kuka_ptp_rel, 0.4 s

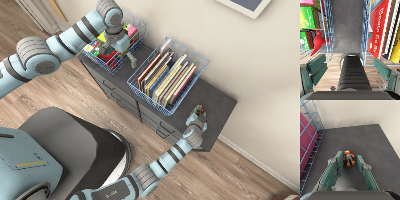R joints 34 26 58 38 -47 -15, 619 -398 32, 77 3 -64, -4 -100 -9, 39. L joints 90 -19 15 0 -105 19, 542 36 223, 0 0 -100, 0 -100 0, 120. Torso joints 284. Camera 301 -286 768, 27 18 -94, 59 -80 2

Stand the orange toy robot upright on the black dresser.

R: PTP_REL {A1 -18.86, A2 7.46, A3 25.23, A4 1.62, A5 -2.49, A6 12.67}
R: GRIP(25.4)
L: PTP_REL {A1 2.67, A2 0.18, A3 -5.83, A4 0.96, A5 3.25, A6 0.13}
